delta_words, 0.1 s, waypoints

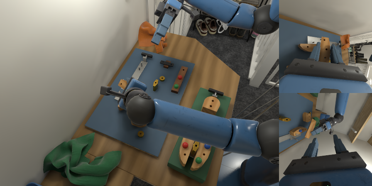R 38 429 532, -40 28 -87, 28 -87 -41, 52. L -79 552 419, -26 58 77, 52 -59 61, 35. Base. Camera 672, -5 82 57, 100 6 0

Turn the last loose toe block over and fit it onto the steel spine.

R left 1 tipright 1 L right 40 up 70 away 50 tipaway 29 cw 16 tipright 14 close 6 B500501500
